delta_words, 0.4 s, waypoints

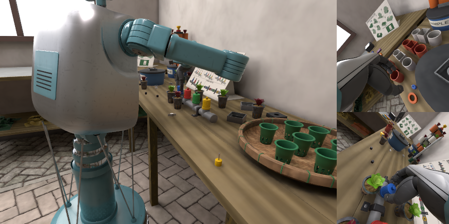R 66 236 1039, 0 100 0, -13 0 99, 29, tips 15 25 124, 24 69 125, 6 69 125. L -252 159 1542, 0 100 0, 26 0 -97, 48, tips 15 -15 124, 24 -78 125, 6 -79 125. Base. Camera 1078, 0 34 94, 100 -1 0

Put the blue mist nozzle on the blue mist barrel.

R right 0 cw 11 close 19t501518495i499492498m500491497 L close 1t500500500i500500500m500500500 B500500500
